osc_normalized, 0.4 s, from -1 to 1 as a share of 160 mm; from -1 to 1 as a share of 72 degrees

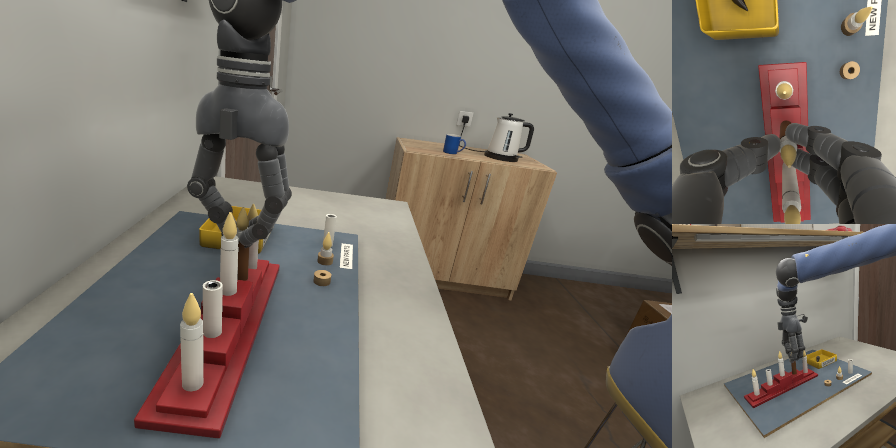R 836 -76 979, -1 0 -100, -99 17 1, 6, tips 0 -15 176, 15 11 177, -15 16 178. Camera 738 411 1198, -5 -92 -38, -99 1 12

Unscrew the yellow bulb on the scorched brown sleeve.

[-0.002, 0.022, -0.004, 0.001, -0.001, 0.640, 1.00, 0.000, 0.000, 0.000, 0.000, -0.006, -0.001, 0.000, -0.007, -0.005]
